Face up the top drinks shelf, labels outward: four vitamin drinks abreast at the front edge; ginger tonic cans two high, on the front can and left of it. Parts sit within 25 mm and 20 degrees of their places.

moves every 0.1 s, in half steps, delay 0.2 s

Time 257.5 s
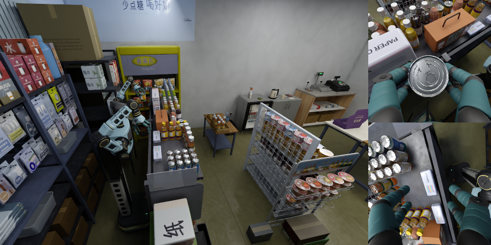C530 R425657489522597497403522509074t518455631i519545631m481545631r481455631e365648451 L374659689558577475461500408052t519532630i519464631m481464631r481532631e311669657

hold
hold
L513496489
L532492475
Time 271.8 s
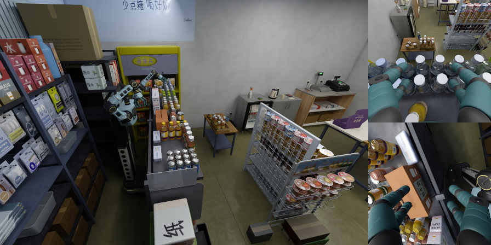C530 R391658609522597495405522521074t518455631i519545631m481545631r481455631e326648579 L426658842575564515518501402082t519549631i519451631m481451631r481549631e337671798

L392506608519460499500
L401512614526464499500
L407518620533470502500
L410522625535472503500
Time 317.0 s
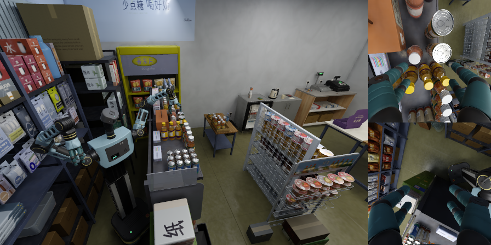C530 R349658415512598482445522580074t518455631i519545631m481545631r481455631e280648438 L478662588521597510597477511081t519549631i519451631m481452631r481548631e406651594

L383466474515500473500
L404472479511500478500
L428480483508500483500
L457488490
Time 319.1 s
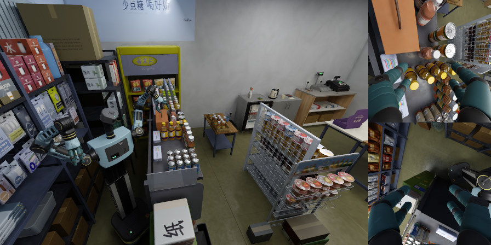C530 R348658415512597481445522580074t518455631i519545631m481545631r481455631e280648437 L452654582542588520589456507081t519549631i519451631m481452631r481548631e385658604

hold
hold
hold
hold
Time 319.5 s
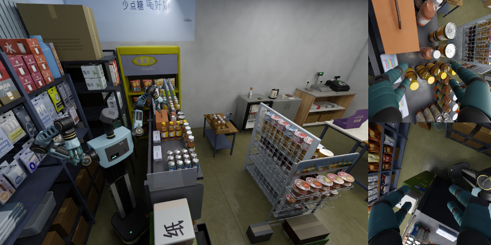C530 R348658415513597481445522580074t518455631i519545631m481545631r481455631e280648437 L452654582542588520589455507081t519549631i519451631m481452631r481548631e385658604

done
